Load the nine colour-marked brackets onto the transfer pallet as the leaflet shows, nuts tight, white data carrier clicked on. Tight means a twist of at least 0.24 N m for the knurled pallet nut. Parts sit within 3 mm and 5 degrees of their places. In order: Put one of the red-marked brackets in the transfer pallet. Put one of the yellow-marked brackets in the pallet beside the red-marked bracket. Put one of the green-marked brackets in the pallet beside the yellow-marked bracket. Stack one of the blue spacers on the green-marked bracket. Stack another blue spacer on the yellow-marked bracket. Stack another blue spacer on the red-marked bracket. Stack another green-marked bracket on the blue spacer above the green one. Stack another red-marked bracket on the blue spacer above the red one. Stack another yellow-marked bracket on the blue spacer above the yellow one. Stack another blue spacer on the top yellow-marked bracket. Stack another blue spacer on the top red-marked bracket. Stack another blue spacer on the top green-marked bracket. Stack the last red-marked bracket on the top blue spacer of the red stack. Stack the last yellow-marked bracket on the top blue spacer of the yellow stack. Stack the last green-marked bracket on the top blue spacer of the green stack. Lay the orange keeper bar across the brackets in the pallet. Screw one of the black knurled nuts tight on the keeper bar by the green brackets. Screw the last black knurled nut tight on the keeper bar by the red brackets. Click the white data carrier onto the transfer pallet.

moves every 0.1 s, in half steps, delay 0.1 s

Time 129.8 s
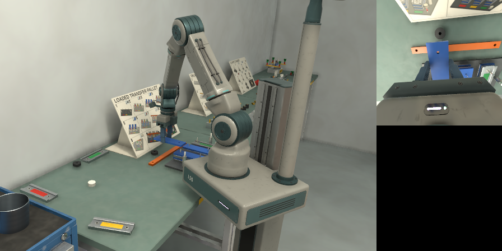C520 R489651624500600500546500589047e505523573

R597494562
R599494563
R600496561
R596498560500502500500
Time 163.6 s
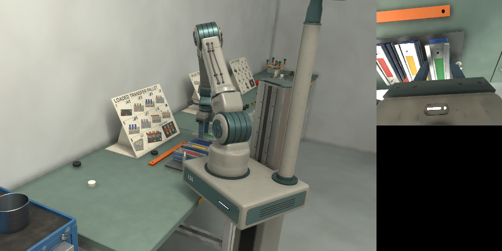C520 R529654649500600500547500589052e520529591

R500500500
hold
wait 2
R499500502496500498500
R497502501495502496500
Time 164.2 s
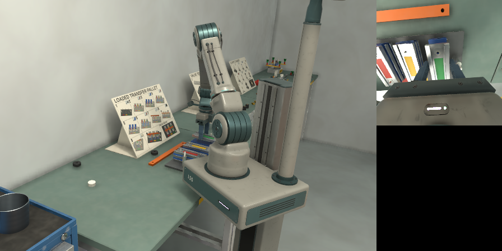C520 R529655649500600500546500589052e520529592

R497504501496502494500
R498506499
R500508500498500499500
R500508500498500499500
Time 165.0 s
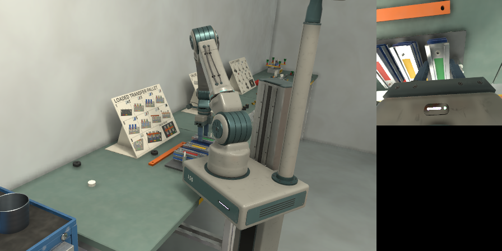C520 R529658649504600497547501588052e518532594

R500508500
R500508500
R500510500
R500508500
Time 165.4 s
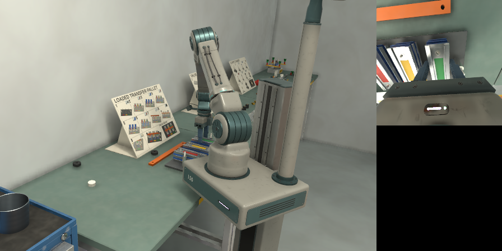C520 R529660649504600497547501588052e518534595

hold
hold
R500500500500500500510
R500500500500500500509
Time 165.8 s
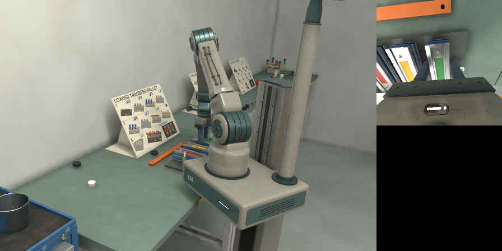C520 R529661649503600497547501588062e518534596

hold
hold
R501496498
R498476499
R494456500500496500500
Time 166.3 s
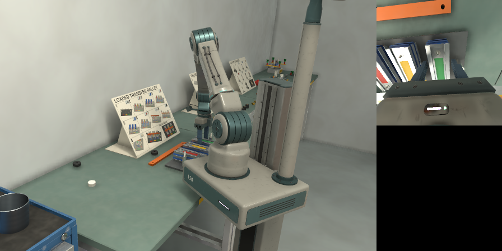C520 R529660649504600497547501588061e518534596

R481448499502484501500
R467456497502470501500
R456472497499454502500
R451488497499444502494
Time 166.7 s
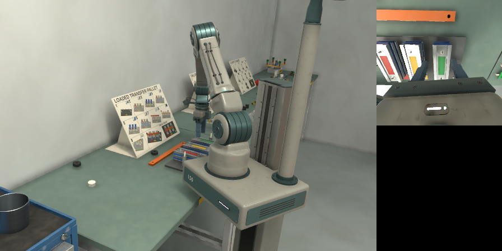C520 R524651649503600498534501594061e518529590

R451500497499436502500
R447508497501432503493
R445512497501430503500
R448518495501430503494
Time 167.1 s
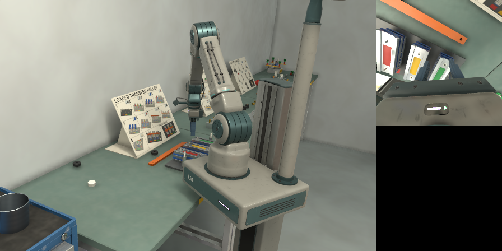C520 R512652648503600500483501599049e518528589

R450520496499430502500
R450522496499430502497
R450524496499430502500
R451526497498432504500
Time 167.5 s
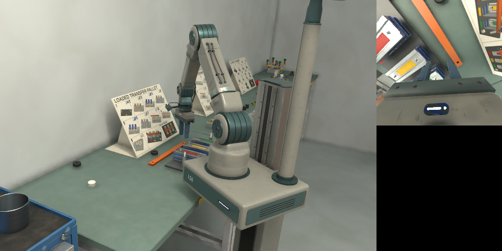C520 R502656648502600500438501579040e517531592

R456530497498438504500
R462534497499446502500
R473536497500464500500
R484534498500480500500e485522515
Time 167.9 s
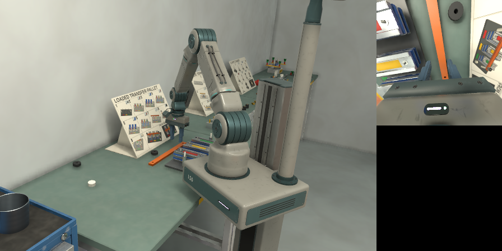C520 R495662647501600500415501552040e517534596

R492524499499492502500e490514509
hold
hold
hold
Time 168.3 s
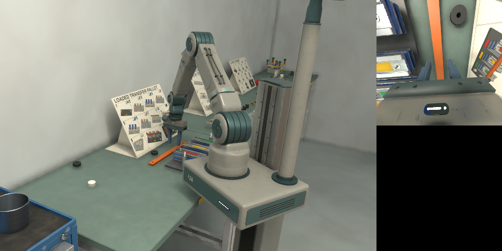C520 R493666647500600499412500547040e515537598

R502514501
R502528501
R502538501
R502532501
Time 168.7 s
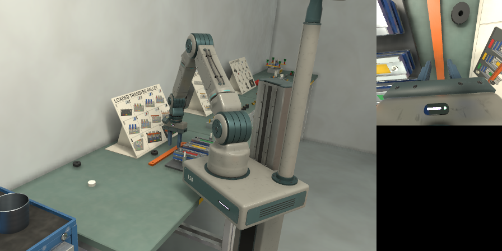C520 R493670647500600499412500547040e514540600

R503522499
R500512500502500501500
hold
hold
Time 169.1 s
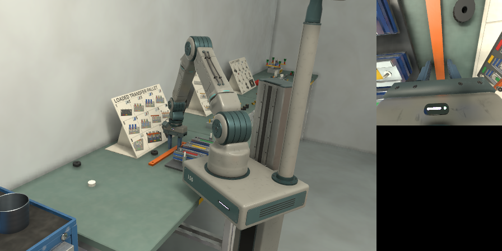C520 R494674647500600500412500547040e514542601

hold
R500500500500500500460
hold
hold
hold
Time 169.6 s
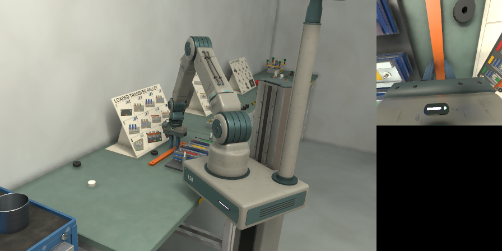C520 R493674647500600500412500547023e514542602

R502488501
R503468499
R514442497
R531420493
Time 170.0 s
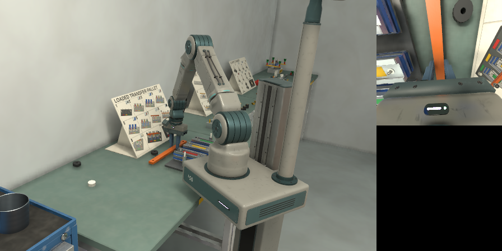C520 R494670647500600500412500547023e514541600

R555416488
R572424483
R589438479
R596450477498498499500
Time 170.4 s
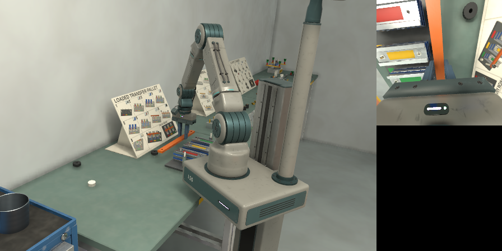C520 R508653644500600500412499547023e526526590

R596464477
R589478479
R570494484
R546510489
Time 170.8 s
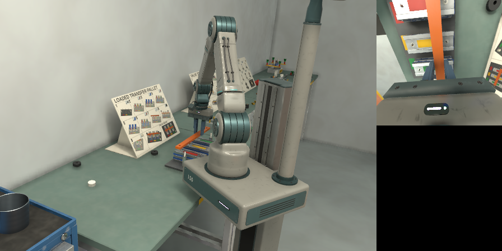C520 R526648640500600500411500546023e536521585

R522516494
hold
hold
R500498500
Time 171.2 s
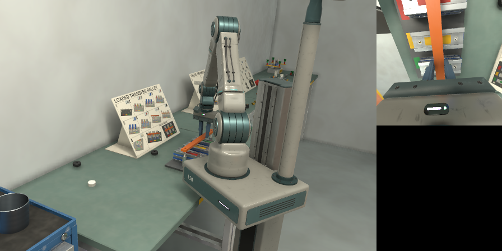C520 R529650639500600500411500546023e537521586

hold
R500500500
R499502497499500502500
R499504497
R499506497
R501510498
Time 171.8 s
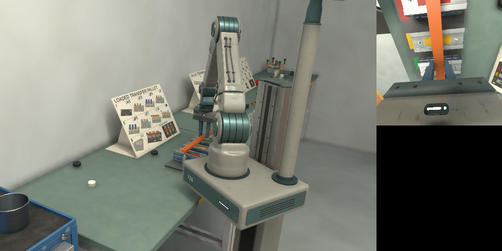C520 R529651639500600500411500546023e537522587

R501510498
R500510500
R498510499
R500510500
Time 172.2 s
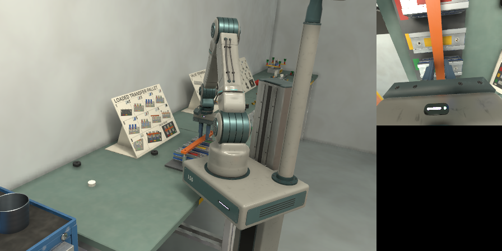C520 R529653639499600500411500546023e537523588

R500510500
R500510500
R500510500
R501510498
